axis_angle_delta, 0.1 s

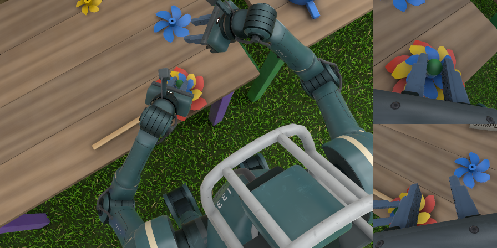R 525 -53 224, 49 51 -71, 72 -69 0, 40. L 446 20 115, 52 -49 -70, -68 -74 2, 21. Base. Camera 132 137 1119, 20 -9 -98, -40 -92 0

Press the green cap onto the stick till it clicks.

right position: 0.0 0.0 0.0
left position: 0.0 0.0 -0.1; rotation: 0.78 -0.56 0.27 0.1; gripper: 4.0
base: 0.0 0.0 0.0
